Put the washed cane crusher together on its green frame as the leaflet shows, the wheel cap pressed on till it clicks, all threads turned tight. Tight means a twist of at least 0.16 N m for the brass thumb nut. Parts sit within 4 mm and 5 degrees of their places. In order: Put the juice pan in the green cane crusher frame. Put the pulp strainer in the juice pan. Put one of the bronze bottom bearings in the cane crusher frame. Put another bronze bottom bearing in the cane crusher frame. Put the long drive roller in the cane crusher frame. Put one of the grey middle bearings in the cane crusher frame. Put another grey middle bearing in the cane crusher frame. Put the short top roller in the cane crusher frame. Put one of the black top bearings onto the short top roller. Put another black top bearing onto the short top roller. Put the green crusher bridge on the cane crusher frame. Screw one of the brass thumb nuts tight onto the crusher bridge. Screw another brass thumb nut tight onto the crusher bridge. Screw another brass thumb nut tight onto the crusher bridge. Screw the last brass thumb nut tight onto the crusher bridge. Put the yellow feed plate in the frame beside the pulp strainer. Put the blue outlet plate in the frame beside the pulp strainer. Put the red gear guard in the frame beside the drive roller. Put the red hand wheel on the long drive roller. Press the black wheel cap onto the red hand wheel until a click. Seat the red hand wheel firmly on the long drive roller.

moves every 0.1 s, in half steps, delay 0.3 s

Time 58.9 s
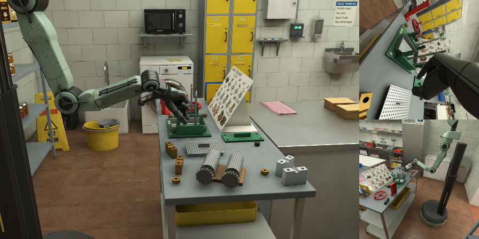C519 R508617589556583493521494598014t519532649i521580650m507552590r486549580e388589568

R553532462495476495500
R541530473496484497500
R528528480498492500500
R514524490
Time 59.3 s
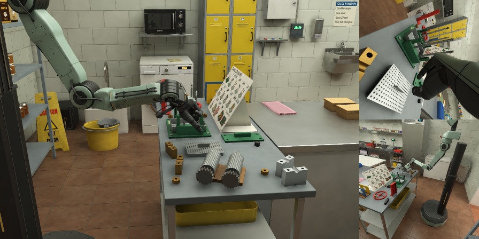C519 R522624579560580503497499600014t519532649i521580650m507552590r486549580e406582562

R505518497
hold
R500502500
hold
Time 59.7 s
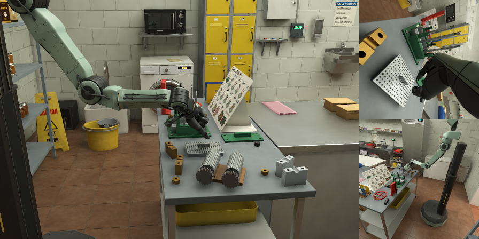C519 R527630576560580506491499600014t519532649i521580650m507552590r486549580e416576558

hold
R494516501t500503500i500497500
R488534500498498498500t500506500i500494500
R488544500t500506500i500494500
R494540499t500506500i500494500
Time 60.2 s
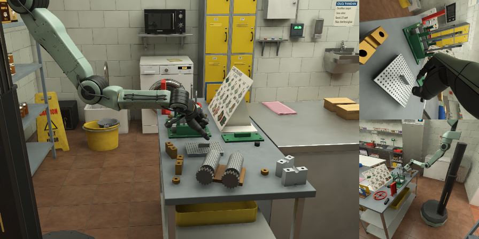C519 R527630576560580506491500600014t519532649i521580650m507552590r486549580e416576558

R498530500t500505500i501494500
R500518500t500505500i501494500
R500508500t500505500i501494500
Rt500506500i501494500
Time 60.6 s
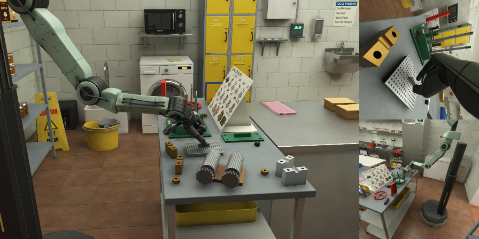C519 R525639576561579506490500599005t519539649i521573651m507552590r486549580e415577559

Rt500506499i501494499
Rt500504498i501494498
Rt501511496i502488495m501500497r500500497
Rt502518493i503481492m501500496r500500496
